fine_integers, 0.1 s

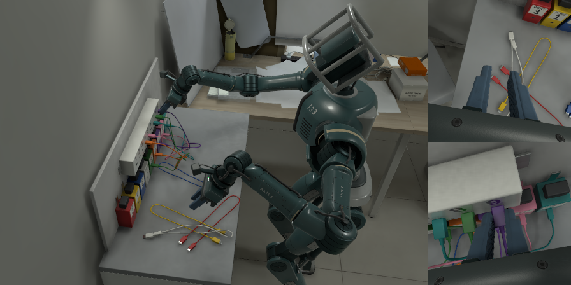R 682 -110 201, 57 0 -82, 0 -100 0, 15. L 463 408 259, 57 1 -82, 1 -100 0, 22. Base. Camera 318 1189 1175, 9 -75 -65, -99 -13 2
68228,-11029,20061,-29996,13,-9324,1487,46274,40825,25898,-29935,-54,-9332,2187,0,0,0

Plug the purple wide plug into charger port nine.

68221,-11024,20106,-29943,37,-9490,2487,46245,40823,25914,-29932,-55,-9337,2188,0,0,0
